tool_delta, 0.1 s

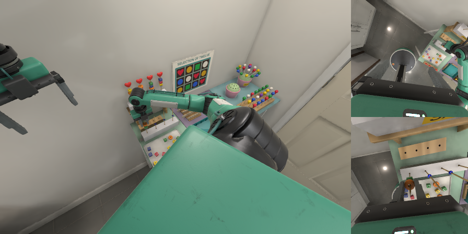R -186 631 500, -1 100 0, 84 1 54, 27. L -322 249 229, 0 100 0, 59 0 80, 110. Camera 776, 0 75 66, 100 0 0

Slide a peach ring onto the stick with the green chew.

R499500512500500500499 L500500500
